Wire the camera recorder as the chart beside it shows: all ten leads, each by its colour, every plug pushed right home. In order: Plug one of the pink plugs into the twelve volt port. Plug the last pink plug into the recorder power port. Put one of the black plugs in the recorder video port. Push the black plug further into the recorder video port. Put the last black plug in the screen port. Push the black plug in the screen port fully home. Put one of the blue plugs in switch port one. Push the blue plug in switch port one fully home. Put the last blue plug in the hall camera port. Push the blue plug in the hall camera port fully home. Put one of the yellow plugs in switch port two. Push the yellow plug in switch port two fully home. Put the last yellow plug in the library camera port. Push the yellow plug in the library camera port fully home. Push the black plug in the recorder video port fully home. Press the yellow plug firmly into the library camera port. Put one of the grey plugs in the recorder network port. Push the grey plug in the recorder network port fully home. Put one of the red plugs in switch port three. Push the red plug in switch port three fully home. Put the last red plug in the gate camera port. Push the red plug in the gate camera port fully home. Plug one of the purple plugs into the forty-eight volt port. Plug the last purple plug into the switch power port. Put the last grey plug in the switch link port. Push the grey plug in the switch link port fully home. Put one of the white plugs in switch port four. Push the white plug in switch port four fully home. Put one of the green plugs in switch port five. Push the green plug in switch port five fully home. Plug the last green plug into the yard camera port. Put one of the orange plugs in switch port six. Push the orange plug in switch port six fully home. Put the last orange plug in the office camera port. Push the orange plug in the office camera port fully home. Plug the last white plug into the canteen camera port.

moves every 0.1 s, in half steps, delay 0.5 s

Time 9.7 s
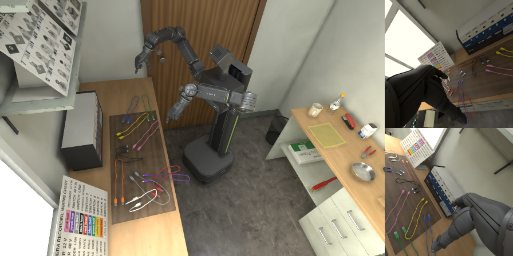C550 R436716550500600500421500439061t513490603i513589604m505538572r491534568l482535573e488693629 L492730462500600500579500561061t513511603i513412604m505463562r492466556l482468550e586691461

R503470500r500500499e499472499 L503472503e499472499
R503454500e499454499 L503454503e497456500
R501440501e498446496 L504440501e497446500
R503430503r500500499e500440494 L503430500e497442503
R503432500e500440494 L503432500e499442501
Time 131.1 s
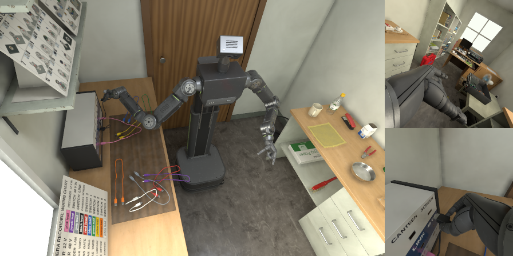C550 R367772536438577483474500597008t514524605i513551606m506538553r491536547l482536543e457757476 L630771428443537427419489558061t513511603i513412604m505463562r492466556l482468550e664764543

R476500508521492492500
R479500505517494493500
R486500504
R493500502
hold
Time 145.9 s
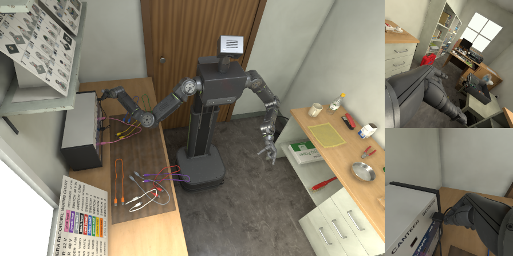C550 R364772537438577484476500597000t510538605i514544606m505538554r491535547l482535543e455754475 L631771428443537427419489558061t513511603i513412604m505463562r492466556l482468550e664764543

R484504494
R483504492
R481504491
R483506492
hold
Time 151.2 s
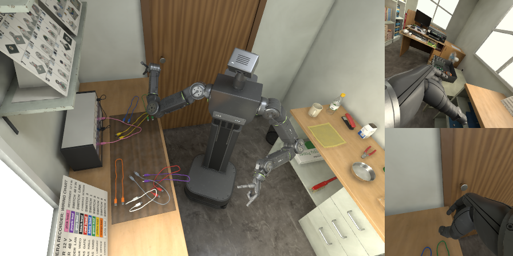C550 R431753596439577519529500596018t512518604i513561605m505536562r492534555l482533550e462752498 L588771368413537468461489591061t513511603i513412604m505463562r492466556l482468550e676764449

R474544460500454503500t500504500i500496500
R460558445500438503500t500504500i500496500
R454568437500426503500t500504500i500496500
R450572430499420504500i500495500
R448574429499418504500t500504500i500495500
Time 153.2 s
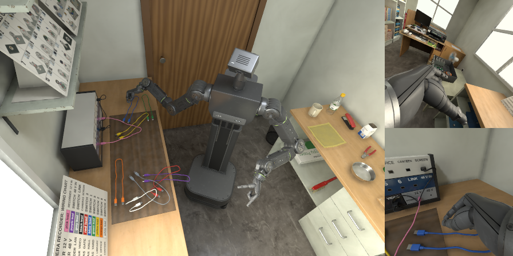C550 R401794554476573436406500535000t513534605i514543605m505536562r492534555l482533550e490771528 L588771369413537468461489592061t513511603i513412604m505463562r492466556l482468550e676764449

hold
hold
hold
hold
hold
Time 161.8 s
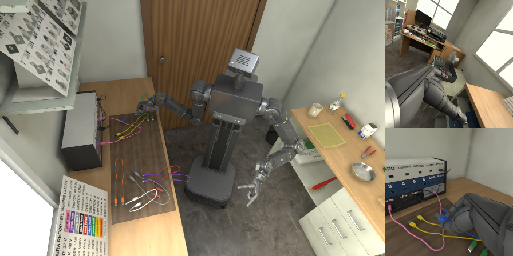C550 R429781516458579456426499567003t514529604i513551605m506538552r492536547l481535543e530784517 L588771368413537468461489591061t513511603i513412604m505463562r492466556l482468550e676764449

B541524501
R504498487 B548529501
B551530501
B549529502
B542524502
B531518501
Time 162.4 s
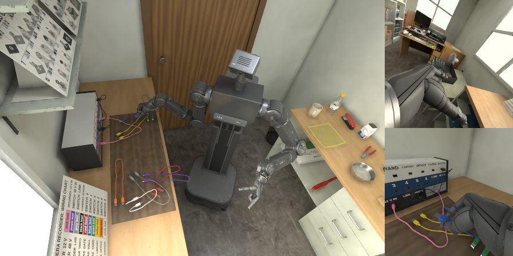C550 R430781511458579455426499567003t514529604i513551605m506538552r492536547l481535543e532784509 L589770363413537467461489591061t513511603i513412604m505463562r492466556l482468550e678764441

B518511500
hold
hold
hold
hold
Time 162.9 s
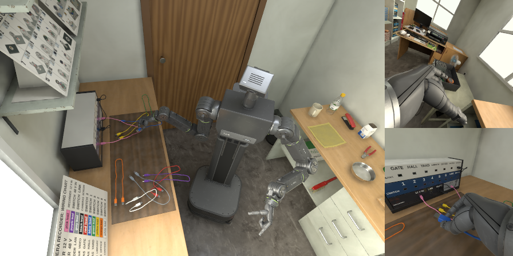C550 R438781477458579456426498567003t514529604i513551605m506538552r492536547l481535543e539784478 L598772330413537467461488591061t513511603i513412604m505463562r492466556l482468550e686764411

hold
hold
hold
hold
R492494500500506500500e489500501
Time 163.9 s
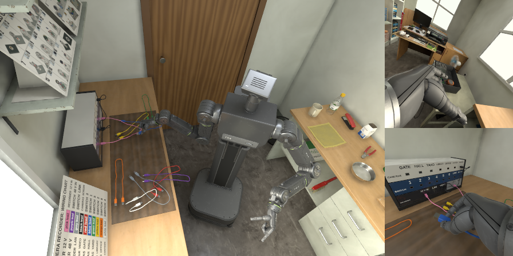C550 R438781475458579455426499567003t514529604i513551605m506538552r492536547l481535543e540784476 L599771328413537467461489591061t513511603i513412604m505463562r492466556l482468550e687764409

R431452472496544502500t500514495i503484494e386466279
R429452468497546500500t501517494i504482493e392440300
R426452468497548500500t502519492i504480491e403422332
R423456471499548501500t503522491i502478489e414410353
R422476473500540503500t505524490i500476488e431412379
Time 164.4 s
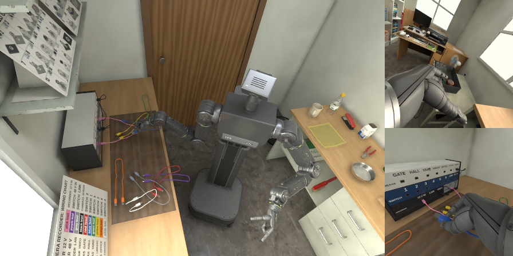C550 R431776472452579461436499577003t514529604i513551605m506538552r492536547l481535543e530785468 L599771328413537467461489591061t513511603i513412604m505463562r492466556l482468550e687764409

R424504474501530501500i504477489e449430419
R425536476501520501500t505525489
R427564480
R430584482
R431592484
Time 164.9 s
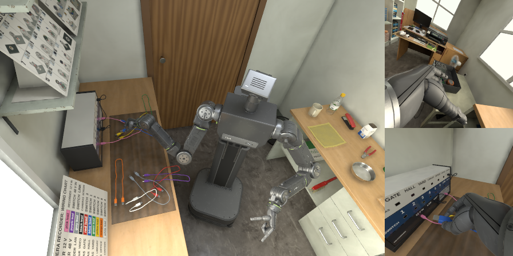C550 R416767467441577476463501593002t511529604i514550605m506538552r492536547l481535543e508775430 L599771328413537467461489591061t513511603i513412604m505463562r492466556l482468550e687764409

R437588486
R443578486
R454558488
R467540492
R480522495t506524489
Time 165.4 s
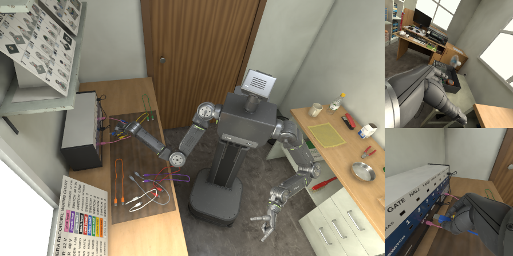C550 R400774463438577485477500597002t512529604i514550605m506538552r492536547l481535543e500766421 L599771328413537467461489591061t513511603i513412604m505463562r492466556l482468550e687764409

hold
Rt505521491i503480491
Rt502513495i502487495
Rt501511497i501489496
Rt500511497
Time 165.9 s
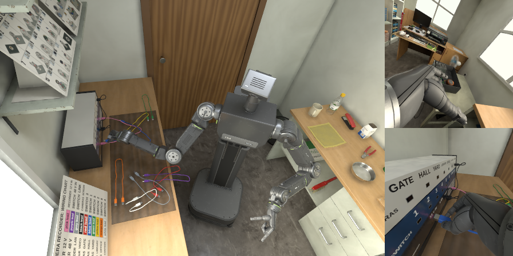C550 R389789460438577485477500597002t512529604i514550605m506538552r492536547l481535543e494765426 L598771328413537467461489591061t513511603i513412604m505463562r492466556l482468550e687764409

hold
Ri501490496
hold
hold
hold
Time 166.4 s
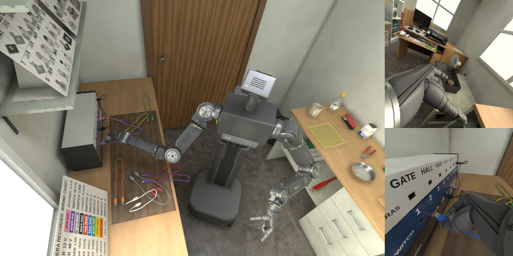C550 R388790460438577485477500597003t515528605i514550605m506538552r492536547l481535543e494765426 L598771328413537467461489591061t513511603i513412604m505463562r492466556l482468550e687764409

hold
hold
R504498501
hold
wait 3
R500496500500498497500
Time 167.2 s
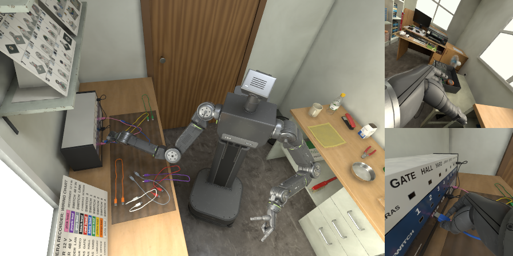C550 R388790460438577485477500597003t515529605i513550605m506538552r492536547l481535543e494765426 L598771328413537467461489591061t513511603i513412604m505463562r492466556l482468550e687764409

R497496497502496491500
R494496492506492484500t500512496
R491496486509490478500
R488494484508488473500
R485494484508486473500
R485494484507488474500
R487496488506490481500
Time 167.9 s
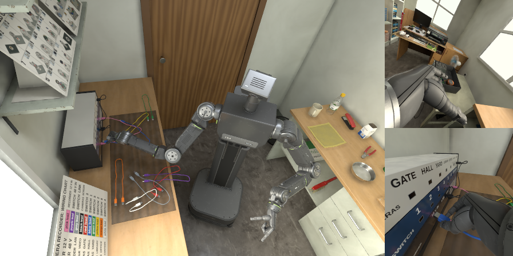C550 R388789459439578485476500597003t515529605i513550605m506538552r492536547l481535543e494765426 L598771328413537467461489591061t513511603i513412604m505463562r492466556l482468550e687764409

R490496493
R493496496
hold
R500498500499500499500
Rt499511496i502489496
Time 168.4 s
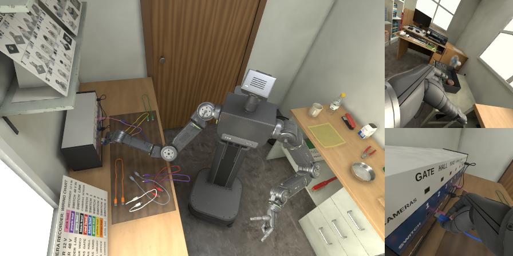C550 R386789456454588486468499595003t514529605i513550605m506538552r492536547l481535543e488760427 L598771328413537467461489591061t513511603i513412604m505463562r492466556l482468550e687764409

hold
R501498501
hold
hold
hold
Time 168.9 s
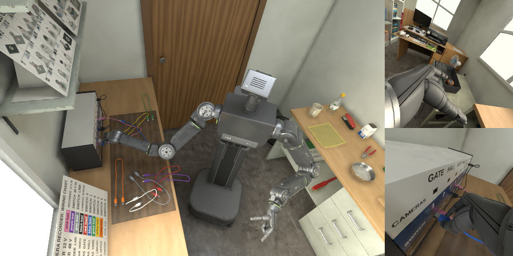C550 R384789455459590486466499594003t514529605i513550605m506538552r492536547l481535543e485758428 L598771328413537467461489591061t513511603i513412604m505463562r492466556l482468550e687764409

hold
hold
R497498500499504499500
R496496499499508499500t502512496
R491496498
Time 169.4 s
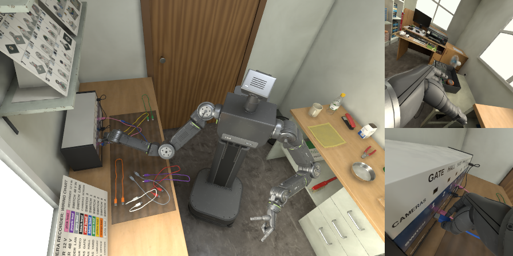C550 R384789455459590485466500594003t513529604i513550605m506538552r492536547l481535543e485758428 L598771328413537467461489591061t513511603i513412604m505463562r492466556l482468550e687764409

R493496499
R493498499
R494498497
R494498497
R494498497
Rt503514495i502486495
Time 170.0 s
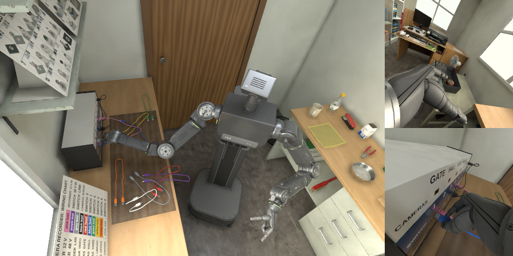C550 R383789454459590486469501595003t513529604i513550605m506538552r492536547l481535543e483756428 L598771328413537467461489591061t513511603i513412604m505463562r492466556l482468550e687764409

Rt504516495i503483494
Rt505518493i504481492
Rt505520492i504479491
Rt506521491i501475488
R500500497499500499500t508521491i497475487
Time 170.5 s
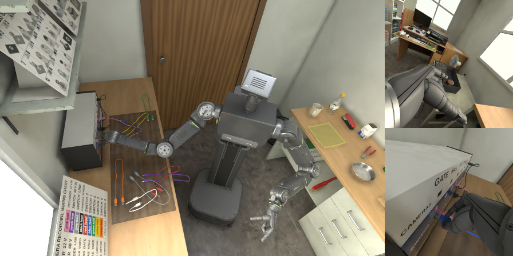C550 R382789454459590487470501595003t512529604i513551605m506538552r492536547l481535543e482755429 L599771328413537467461489591061t513511603i513412604m505463562r492466556l482468550e687764409

Rt510515495i501483493
Rt510513495i502487495
Rt509516494i501485494
Rt506519492i500482492
Rt504518492i502483492
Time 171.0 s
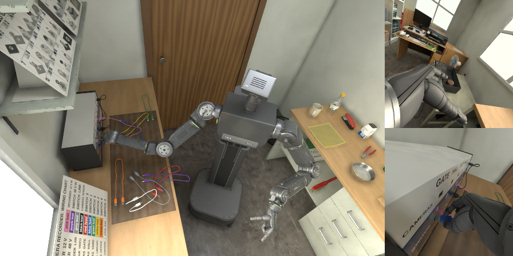C550 R381789454459590487470501595000t509532603i516549605m506538552r492536547l481535543e482755429 L598771328413537467461489591061t513511603i513412604m505463562r492466556l482468550e687764409

R503498503t501516494i502485494
R506500503i501484493
R512500505t500515494
R516500506t500510497i502490497
R517498508t499510497
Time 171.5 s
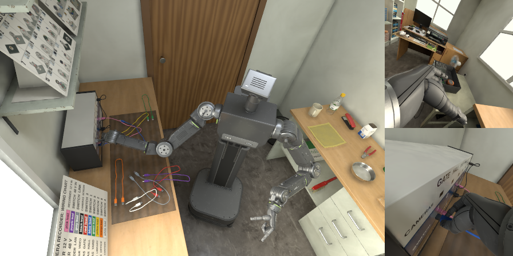C550 R381789454460591486470501595001t517530604i514549605m506538552r492536547l481535543e482755429 L598771328413537467461489591061t513511603i513412604m505463562r492466556l482468550e687764409

R516498506i502489496
hold
R503498503
hold
hold
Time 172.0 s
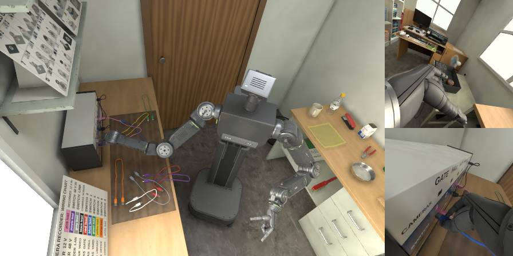C550 R383789454460591486470501595003t517529605i513550605m506538552r492536547l481535543e483756428 L598771328413537467461489591061t513511603i513412604m505463562r492466556l482468550e687764409

hold
Rt498511496
hold
hold
hold
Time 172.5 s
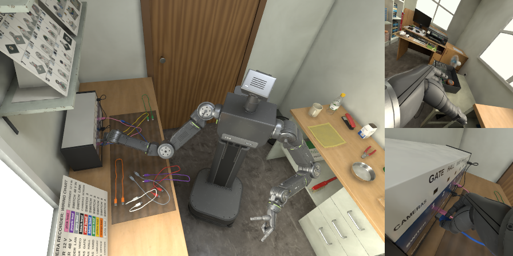C550 R384789455460591486470501595003t516529605i513550605m506538552r492536547l481535543e484757428 L598771328413537467461489591061t513511603i513412604m505463562r492466556l482468550e687764409

hold
hold
R497498500505492510500
R493500499508484515500
R490500499508484515500
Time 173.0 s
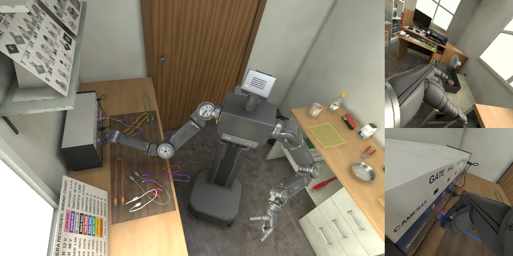C550 R384789455460591486470501595003t514529604i513550605m506538552r492536547l481535543e484757428 L598771328413537467461489591061t513511603i513412604m505463562r492466556l482468550e687764409

R492500500
R493500499
R493500499500498503500
R494498497
R496498499
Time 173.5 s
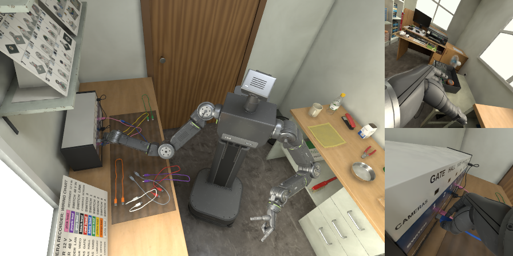C550 R383789454457589486467498594003t514529604i513550605m506538552r492536547l481535543e485758428 L598771328413537467461489591061t513511603i513412604m505463562r492466556l482468550e687764409

R497496497
Rt502513496i502486495
Rt503516494i503483493
Rt503518493i503481492
Rt504520492i504479491
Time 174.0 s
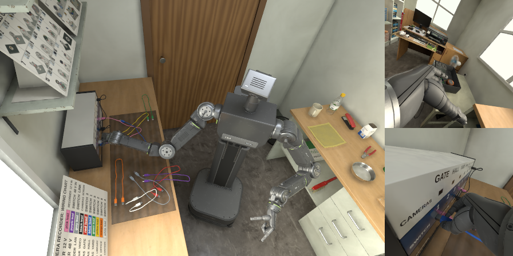C550 R381789454454588486462495593003t513529604i513551605m506538552r492536547l481535543e485759429 L598771328413537467461489591061t513511603i513412604m505463562r492466556l482468550e687764409

Rt504522491i505477489
Rt504523490i505476488
hold
hold
R501500501
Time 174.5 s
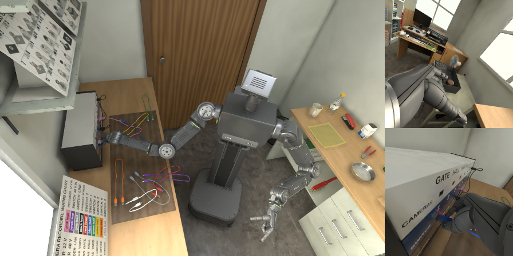C550 R381789454454588486462495593002t513530604i513551605m506538552r492536547l481535543e485759429 L599771328413537467461489591061t513511603i513412604m505463562r492466556l482468550e687764409

R506500503
R510500504
R516500506
R516500506t502517494i503483493
R516498506t501510497i502489496
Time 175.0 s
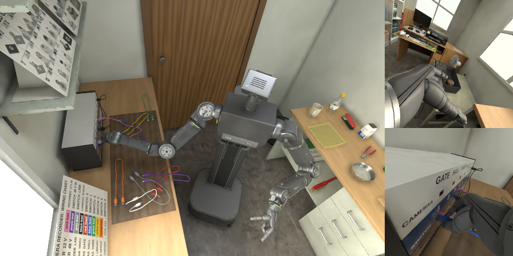C550 R381789454454588486462495592002t513530604i513550605m506538552r492536547l481535543e485759429 L599771328413537467461489591061t513511603i513412604m505463562r492466556l482468550e687764409

R509498505
R503498503
Rt501512496
hold
hold
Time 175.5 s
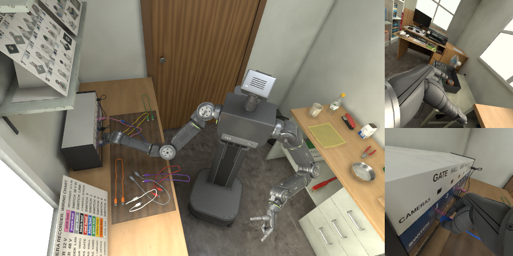C550 R383789454454588486462495592002t514529604i513550605m506538552r492536547l481535543e487761428 L598771328413537467461489591061t513511603i513412604m505463562r492466556l482468550e687764409

hold
hold
hold
R497502503494506503500
R492504503489512506500
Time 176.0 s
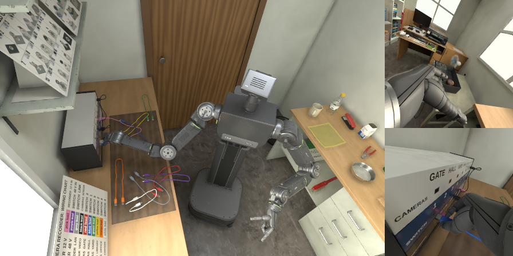C550 R383789455454588486462495592003t514529605i513550605m506538552r492536547l481535543e487761428 L598771328413537467461489591061t513511603i513412604m505463562r492466556l482468550e687764409

R489504503489512506500
R490502502
R492498500496504502500
R493498499
R494498497t502513496i502488496
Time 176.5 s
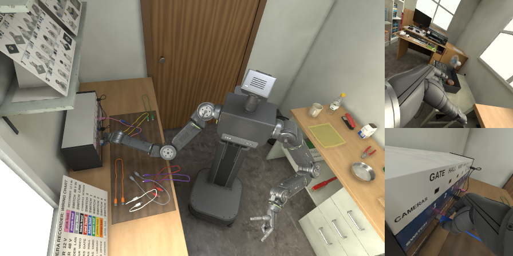C550 R383789455454587486463495593003t514529605i513550605m506538552r492536547l481535543e487761428 L598771328413537467461489591061t513511603i513412604m505463562r492466556l482468550e687764409

R493500496t503515495i503485495
Rt503518493i503483493
Rt503515495i502485494
Rt503517494i502482493
Rt504519492i503480491
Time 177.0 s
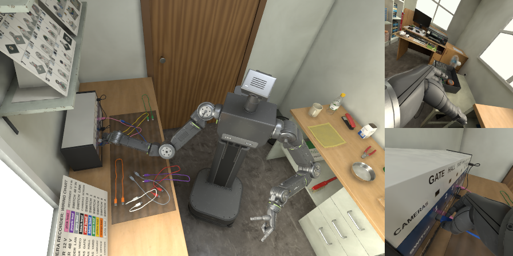C550 R381790455451585484468499595003t513529605i513550605m506538552r492536547l481535543e485759429 L599771328413537467461489591061t513511603i513412604m505463562r492466556l482468550e687764409

Rt504521491i503478489
Rt505523490i504475488
Ri505476489
hold
hold
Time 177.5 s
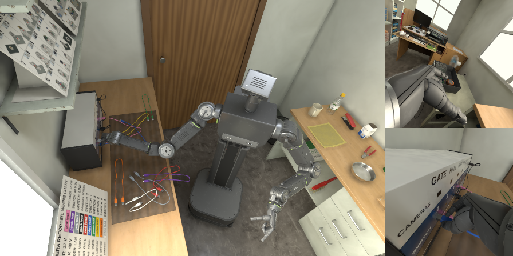C550 R380790454451585484468499595002t513530604i515551605m506538552r492536547l481535543e485758429 L599771328413537467461489591061t513511603i513412604m505463562r492466556l482468550e687764409

R496498499t506530484i507470483
R491498498t506532483i507469482
R487498494i507469481
R485500492i507468481
R484502491
R484504491
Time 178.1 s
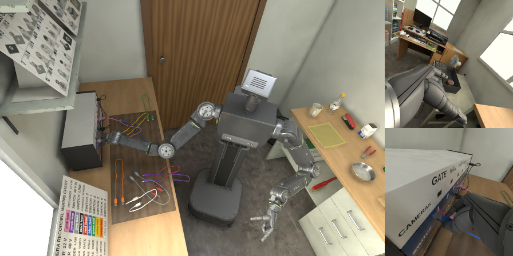C550 R380790454450585484468499595002t513530604i513550605m506538552r492536547l481535543e485758429 L599771328413537467461489591061t513511603i513412604m505463562r492466556l482468550e687764409

R484504488
R481506485
R478506486
R478506486
hold
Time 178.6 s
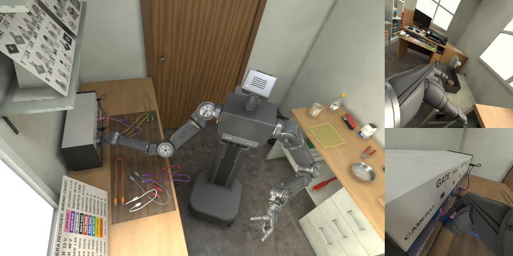C550 R379789454451586484469499595001t512531604i513550605m506538552r492536547l481535543e483757430 L599771328413537467461489591061t513511603i513412604m505463562r492466556l482468550e687764409

Rt505531482i507468481
hold
hold
R494502497t503516494i503481493
R503498503t500499500i500499500
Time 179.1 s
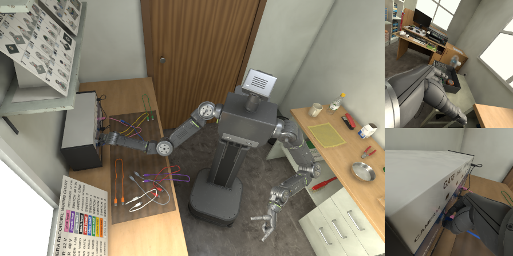C550 R377789453451586485469499595001t512531604i513551605m506538552r492536547l481535543e481756430 L599771328413537467461489591061t513511603i513412604m505463562r492466556l482468550e687764409

R506498505t500498500i500499500
R507498504t500498500i500501500
R510492504t501498500
R514480505t500497500i500501499
R526458510t501493500i500504499m500499504r500498502l501498502
